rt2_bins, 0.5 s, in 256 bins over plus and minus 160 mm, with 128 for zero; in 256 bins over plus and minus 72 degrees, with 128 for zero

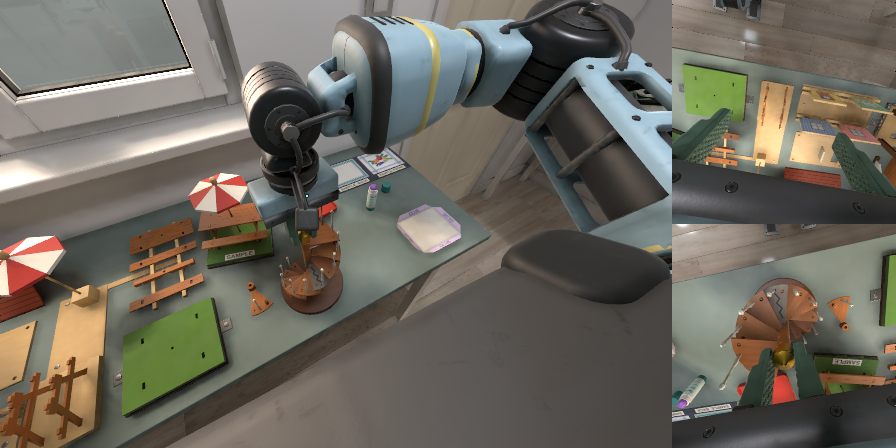R 421 -85 197, 0 0 -100, -9 100 0, 21. L 323 389 291, 1 0 -100, 0 100 0, 110. Base. Head -26 51. Camera 183 -33 520, 56 -27 -78, -43 -90 0

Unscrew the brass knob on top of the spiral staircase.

0 128 128 128 128 128 218 227 128 128 128 128 128 128 0 128 128 128 128 128
